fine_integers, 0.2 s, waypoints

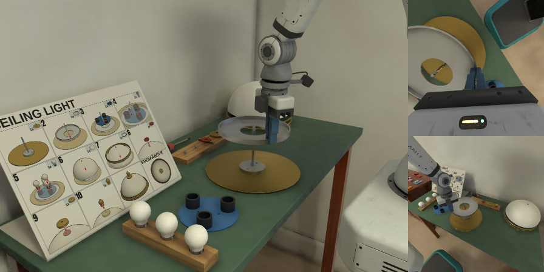R 438 -39 141, 1 0 -100, -88 48 -1, 2. Base. Camera -10 744 497, 61 -70 -37, -76 -65 -1
43820,-3854,14106,-15960,26976,-57,238,0,0,0

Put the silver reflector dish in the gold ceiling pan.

43827,-3853,9384,-15914,26941,-109,0,-1,0,-1
